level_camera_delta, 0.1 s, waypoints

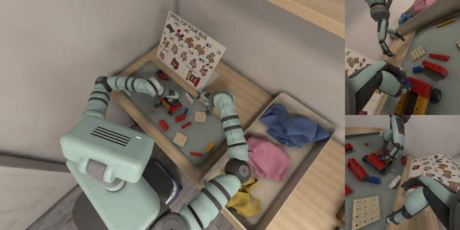R 133 799 404, 0 100 -1, -52 0 85, 74, tips 12 -4 104, 20 82 105, 6 82 105. L -23 811 420, 0 100 0, -98 0 -22, 8, tips 13 -28 104, 20 -50 105, 5 -48 106. Base. Camera 897, -4 92 39, 100 4 0

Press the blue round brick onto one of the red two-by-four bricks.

R500501501500499500500t500500500i500500500m500500499 L500503502499500494492t501487496i499506498m499507497 B501500500
